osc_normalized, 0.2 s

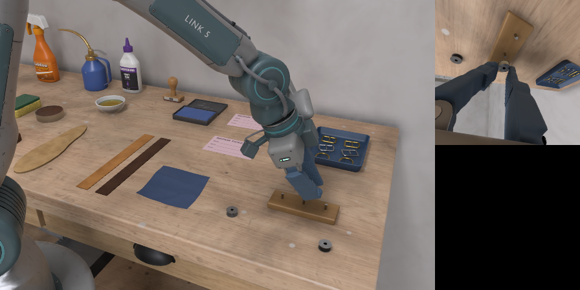R 583 -25 62, 47 -4 -88, 52 82 24, 19. Camera 201 -551 493, 30 82 -49, 94 -35 -1

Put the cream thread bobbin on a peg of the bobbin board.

[0.001, 0.023, -0.072, 0.000, 0.000, 0.000, 1.00]
